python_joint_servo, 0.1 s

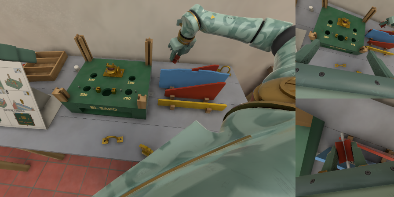R joints 69 78 -69 103 -132 87 8, 471 -467 184, 30 -6 -95, -15 -99 2, 31. L joints 93 41 -50 132 115 -103 -94, 393 71 445, 51 -53 -68, -63 -76 12, 110. Torso joints 407. Base. Head -34 54. Camera 104 -41 571, 48 -33 -81, -57 -82 0
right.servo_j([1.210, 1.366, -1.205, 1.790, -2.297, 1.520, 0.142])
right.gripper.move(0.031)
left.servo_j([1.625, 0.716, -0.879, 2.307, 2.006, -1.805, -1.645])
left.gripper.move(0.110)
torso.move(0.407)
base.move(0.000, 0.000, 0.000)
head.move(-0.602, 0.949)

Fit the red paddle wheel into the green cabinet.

right.servo_j([1.236, 1.296, -1.195, 1.849, -2.294, 1.570, 0.079])
right.gripper.move(0.021)
head.move(-0.601, 0.949)
